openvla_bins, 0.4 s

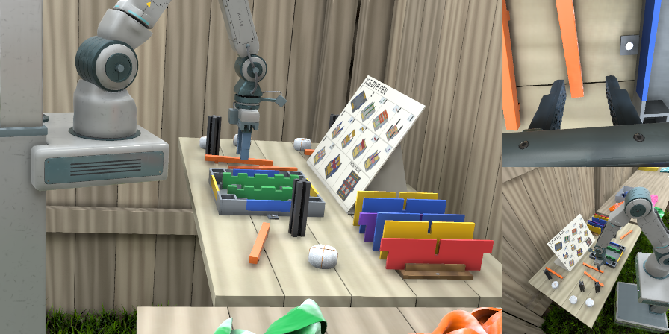R -21 -38 1861, -9 96 27, 19 28 -94, 40. Base. Camera 544, 8 -96 -28

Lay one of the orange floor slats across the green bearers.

125 129 133 128 127 127 94 128 128 128
